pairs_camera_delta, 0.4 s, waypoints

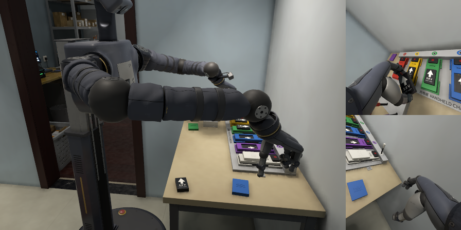R 278 146 655, 1 94 33, 94 -12 31, 79, tips 15 0 125, 24 93 126, 6 94 126, -10 40 66, -21 39 60. L 294 -55 1251, 10 95 31, -81 26 -53, 58, tips 15 -9 124, 23 -82 125, 6 -82 125, -10 -43 56, -22 -42 51. Base. Camera 1346, -1 -94 -34

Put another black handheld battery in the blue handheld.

R: position x=+0 y=+0 z=+0 grip=+1 index index_x=+0 index_y=+0 index_z=+0 middle middle_x=+0 middle_y=+0 middle_z=+0 little little_x=+0 little_y=+0 little_z=+0 | L: position x=+41 y=+40 z=-106 rotation rx=-1.2 ry=+31.6 rz=+10.0 grip=-15 thumb thumb_x=+2 thumb_y=-36 thumb_z=-8 index index_x=-1 index_y=+19 index_z=-3 middle middle_x=+0 middle_y=+19 middle_z=-5 ring ring_x=+0 ring_y=+0 ring_z=+0 little little_x=+0 little_y=+0 little_z=+0 | base forward=+0 left=+0 turn_left=+0.0
